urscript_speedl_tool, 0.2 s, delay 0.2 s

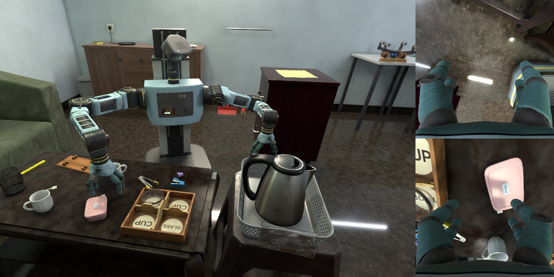R -381 604 686, 1 100 0, -100 1 -6, 86, tips 19 -51 131, 19 51 131, -19 51 131, -19 -51 131. L 319 654 1048, 0 100 0, -98 0 -22, 112, tips 19 66 131, 19 -66 131, -19 -66 131, -19 66 131. Base. Camera 1117, 1 47 88, 100 -2 0

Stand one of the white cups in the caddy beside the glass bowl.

speedl(in_tool([0.030, 0.229, -0.011, -0.04, -0.01, 0.35]), a=5) # right
rq_move(60) # right
set_thumb([0.000, 0.000, 0.000]) # right
set_index([0.000, 0.000, 0.000]) # right
set_middle([0.000, 0.000, 0.000]) # right
set_ring([0.000, 0.000, 0.000]) # right
speedl(in_tool([0.000, 0.000, 0.000, 0.00, 0.00, 0.00]), a=5) # left
rq_move(0) # left
set_thumb([0.000, 0.000, 0.000]) # left
set_index([0.000, 0.000, 0.000]) # left
set_middle([0.000, 0.000, 0.000]) # left
set_ring([0.000, 0.000, 0.000]) # left
set_base([0.000, 0.000, 0.00])
